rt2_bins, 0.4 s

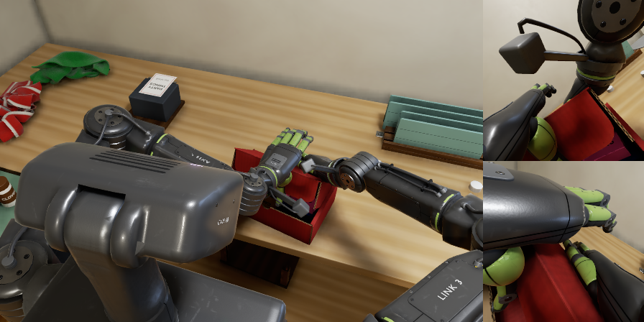R 547 -75 860, -9 34 -94, 90 43 7, 10, tips 56 104 74, 26 144 96, 7 114 125, -14 118 117, -34 109 99. L 536 -58 925, 53 -11 -84, -82 17 -54, 96, tips 16 36 106, 21 -130 107, 4 -131 108, -13 -131 104, -31 -125 83. Base. Camera -119 -171 1618, 66 25 -71, 33 -94 -2

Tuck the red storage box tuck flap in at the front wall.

0 125 128 126 126 122 126 217 128 128 128 128 128 128 126 135 126 128 128 128 128 128 128 123 128 134 123 105 125 0 128 128 128 128 128 128 128 128 128 128 128 128 128 128 128 128 128 128
